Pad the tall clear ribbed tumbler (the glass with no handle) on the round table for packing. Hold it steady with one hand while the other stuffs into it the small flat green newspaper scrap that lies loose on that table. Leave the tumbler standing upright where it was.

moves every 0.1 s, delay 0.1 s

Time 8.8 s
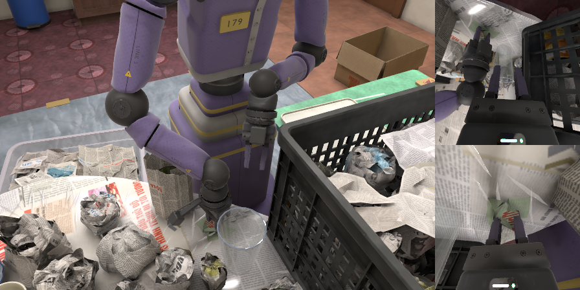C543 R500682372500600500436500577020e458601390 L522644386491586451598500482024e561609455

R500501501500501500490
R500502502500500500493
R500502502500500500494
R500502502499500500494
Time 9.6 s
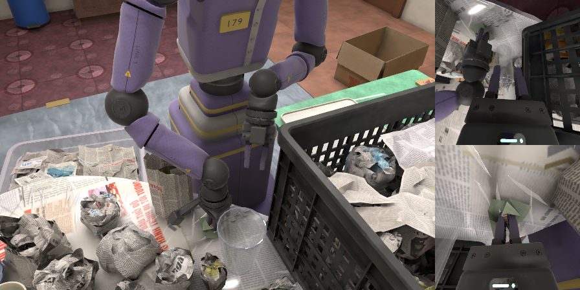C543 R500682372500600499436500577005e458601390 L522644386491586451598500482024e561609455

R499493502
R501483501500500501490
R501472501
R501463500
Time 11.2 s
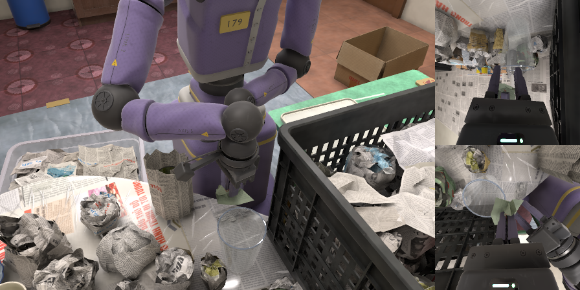C543 R509632357494599510452488587002e459590373 L508644365491571431598494481024e548610444

R517497472504511504500 L489497469487501499500
R512497480502508503500 L492497479490501500500
R507498489502505501500 L496498487493500500500
R503499496 L499499494
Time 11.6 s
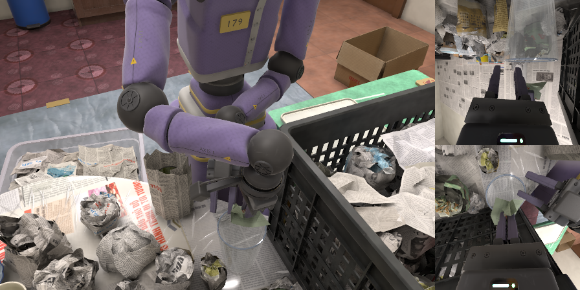C543 R516631345491598518466480592002e471585367 L503643353491559420598490481024e543608436

hold
hold
L500501501
L500504499
L500507496
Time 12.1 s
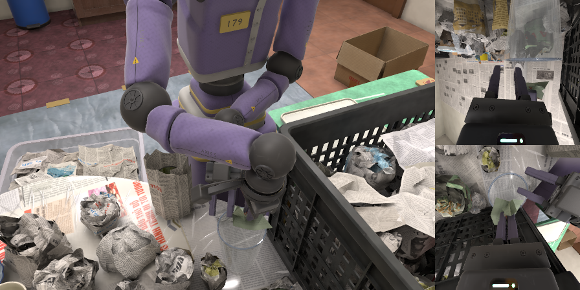C543 R516631344491598519467479592002e473585367 L503643351491557419598489482024e542608435

L500509493
L500511493
L500511494e498494482
L500508496e501495482
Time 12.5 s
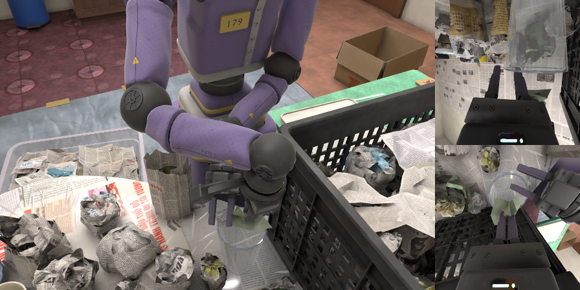C543 R516631344491598519467479592002e473585367 L503647348491557419598490482024e540607432

R501499501 L501505498500500500493e500495486
L501502499
R500499502
L500500502
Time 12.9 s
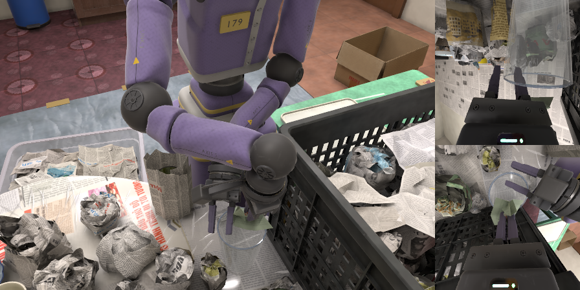C543 R516631344491598519467479592002e473585366 L503650346491557419598489482024e540606428

L500501502
hold
hold
L501498502500500500493
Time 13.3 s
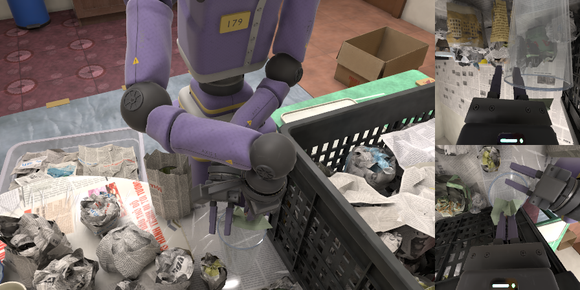C543 R516631344491598519467479592002e473585366 L502651346491558419598489482017e540605428

hold
L501499501500500500497
hold
L501500501499500500497
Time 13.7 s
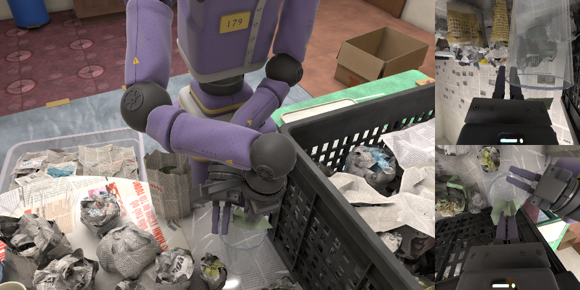C543 R516631344491598519467479592002e473585366 L502650346491558419598489482008e540605428

hold
hold
R499503503
R498506505
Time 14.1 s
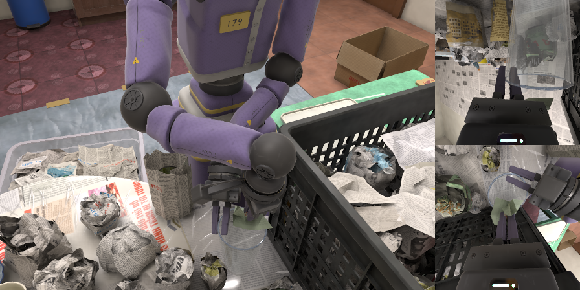C543 R516631344491598519467479592002e473585366 L502651346491557418598489482008e540605428

R497512507 L501499502
R496517508
R497521507
R498524506
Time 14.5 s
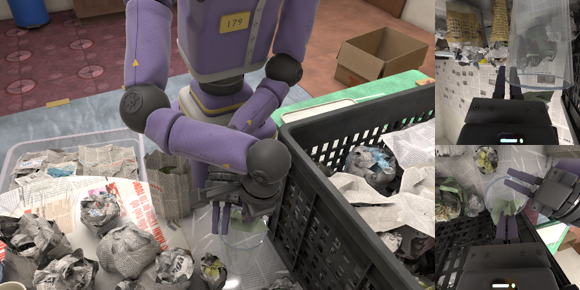C543 R515637346491598519467479592002e472587368 L503650346491557418598489482008e540606428

R500525504
R500524502
R501523502
R501522503
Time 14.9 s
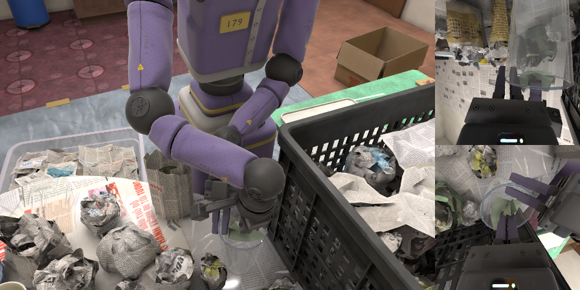C543 R515648347491598519467479592002e474590371 L503650346491557418598489482007e540606428

R501520503
R500516503
R500511503
R499506503499501501523
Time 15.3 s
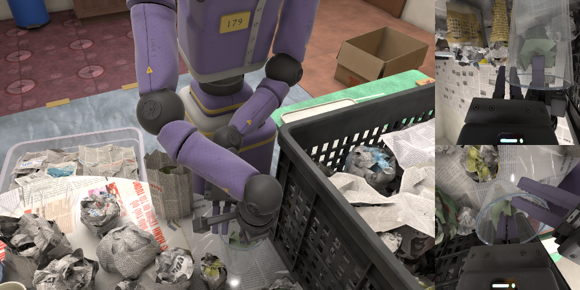C543 R515657348491598519467479592002e478592373 L503650346492557418598489482007e540606428

hold
R500499502500500500500
hold
hold
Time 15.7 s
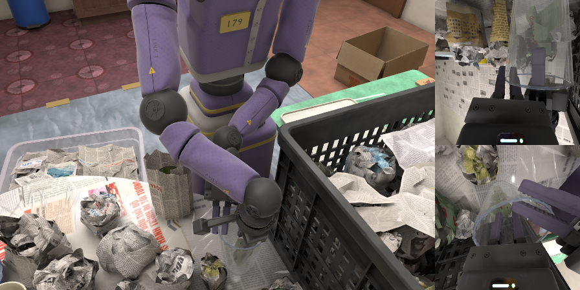C543 R515659348491598519468479592023e478593373 L503650346492557418598489482007e540605428

hold
hold
hold
hold
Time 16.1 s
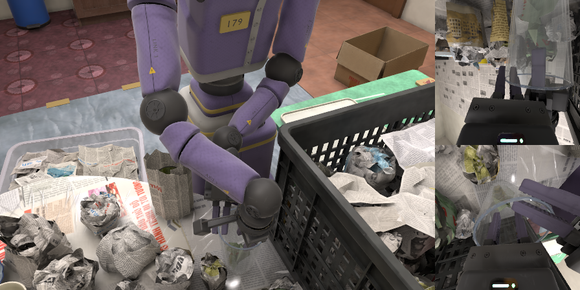C543 R515659348491598519467479592025e479593373 L503650346492557418598489482007e540605428

hold
R500494501
R500489500
R501482499
R502475497 L501499501500501501521
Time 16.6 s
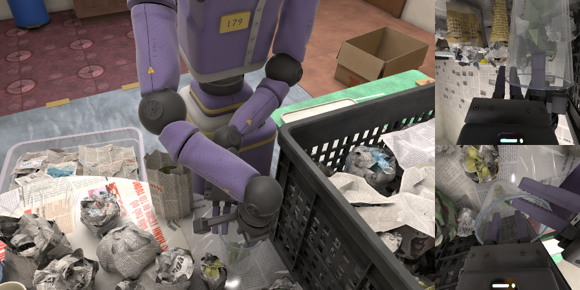C543 R515657348491598519467479592025e478592373 L503650346491557418598489482007e540605428

R501469495
R499465493500500500540 L501498501
R493463490500500500540
R488464488500500500540 L500497502
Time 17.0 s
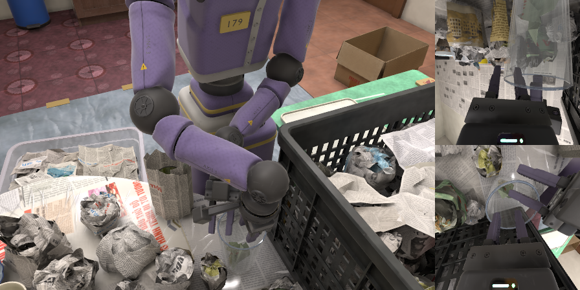C543 R516644345491598518467480592025e475589369 L503650346490557419598490481028e540606428

R484467487500500500533 L500495504
R482472488 L501493507
R486480491 L502489511
R491487495 L501485515500500500540
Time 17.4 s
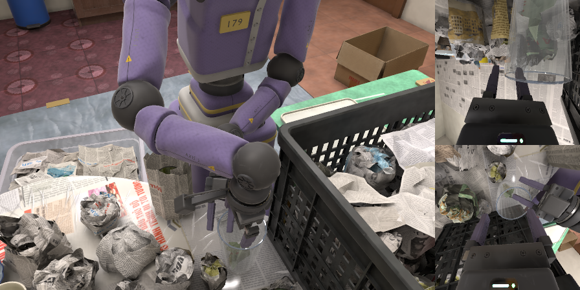C543 R509630339491598518467480592068e469583366 L503649347490557419598490481028e541606429

R496494499 L500482521
R499498501 L498481526
L496483528
L496486527
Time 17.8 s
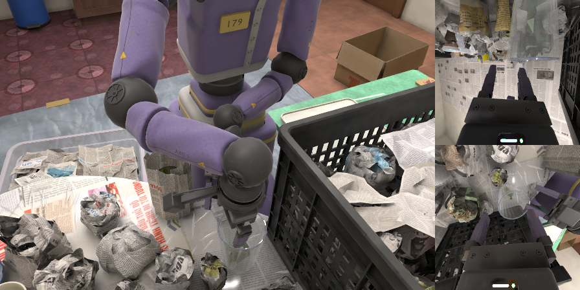C543 R507627337491598518467480592068e468582365 L502641356490558419598490481045e545609437

L496490520
L497494513
L499497507
hold
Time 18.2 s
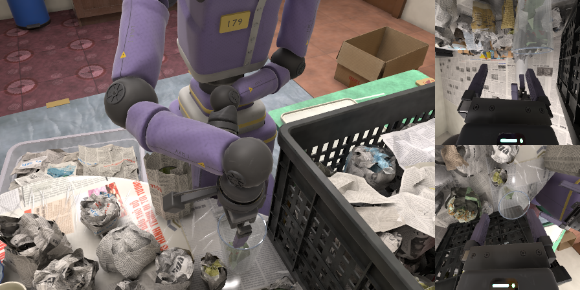C543 R507627337491598518467480592068e468582365 L501637365490558419598490481068e545610444

hold
hold
hold
hold
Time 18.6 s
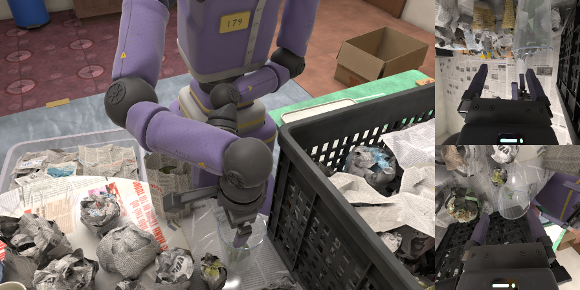C543 R507627337491598518467480592068e468582365 L501636365490557419598490481068e545610444

hold
hold
hold
hold
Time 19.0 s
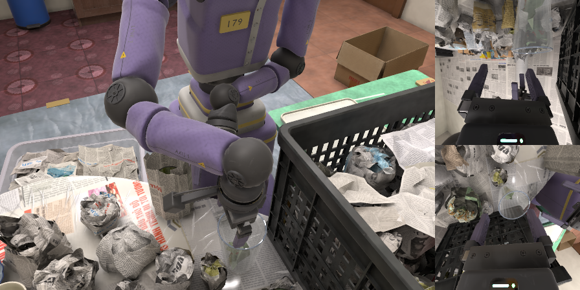C543 R507627337491598518467480592068e468582365 L501636365490557419598490481068e545610444

done
